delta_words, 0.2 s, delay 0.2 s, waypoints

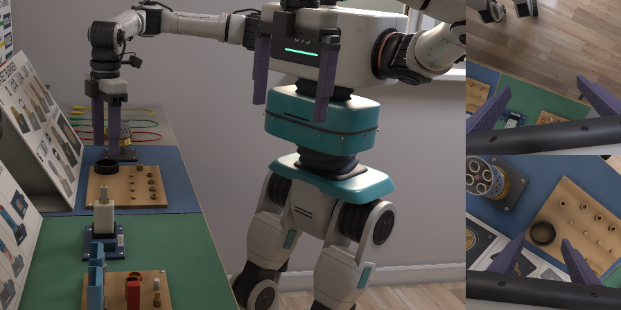R -275 396 1190, 0 100 1, 63 0 -78, 70. L 111 198 882, 0 100 0, 68 0 -73, 128. Base. Camera 1323, 2 32 95, 100 -8 0

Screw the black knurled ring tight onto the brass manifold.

R left 1 down 16 near 3 tipnear 1 ccw 8 L right 1 B499500500
